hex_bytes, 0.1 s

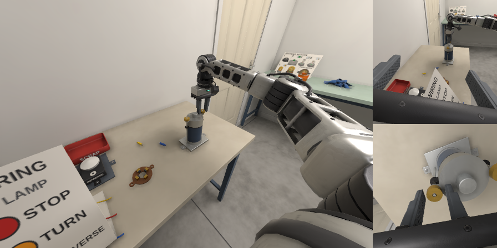R 78 301 531, 0 100 0, -83 0 -55, 34. L -417 33 14, 54 18 82, 77 29 -57, 110. Base. Head -29 36. Camera 478, 0 59 81, 100 0 0

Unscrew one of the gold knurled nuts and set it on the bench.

7FE8067FD8018008C2B14800800800800800800000800800800800800
